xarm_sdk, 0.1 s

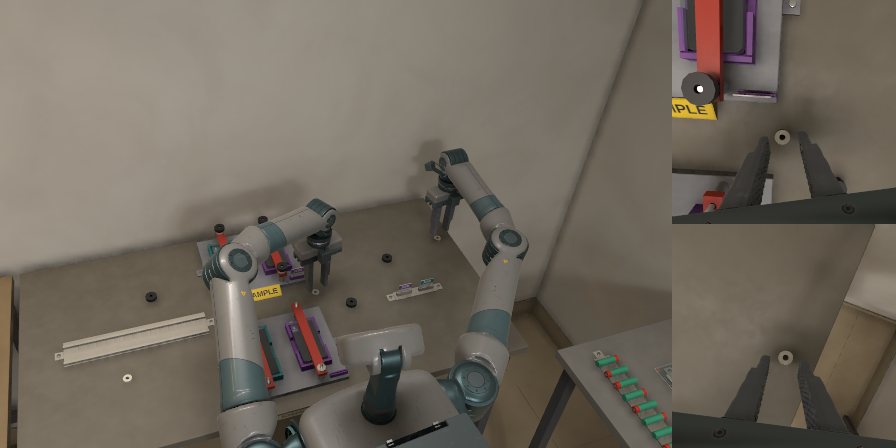R 710 -580 48, 0 1 -100, 12 -99 -1, 37. L 638 -126 38, 0 0 -100, 13 -99 0, 38. Base. Camera -544 415 1379, 68 -34 -65, -41 -91 5
right.set_servo_cartesian([710.2, -580.0, 47.6, -179.4, 0.0, 6.9])
right.set_gripper_position(249)
left.set_servo_cartesian([637.7, -126.0, 37.8, -179.9, -0.1, 7.3])
left.set_gripper_position(250)
base.move(0.0, 0.0, 0.0)

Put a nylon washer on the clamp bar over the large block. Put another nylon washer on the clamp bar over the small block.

right.set_servo_cartesian([713.1, -583.9, 36.0, -180.0, -0.3, 7.1])
left.set_servo_cartesian([637.4, -126.0, 38.2, -179.9, -0.1, 7.2])
base.move(0.0, 0.1, 0.0)
